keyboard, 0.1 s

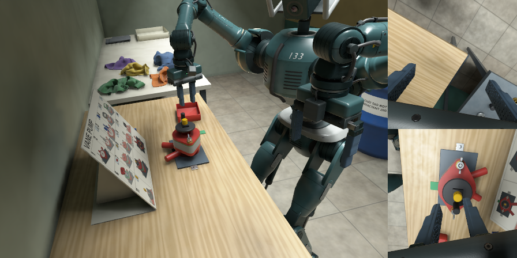R -54 398 906, 0 100 1, -84 0 -54, 33. L 233 335 483, 0 100 0, 50 0 -86, 110. Base. Camera 624, -4 49 87, 100 8 0

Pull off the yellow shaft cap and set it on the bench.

R> a3 f12 w4 e5 x1
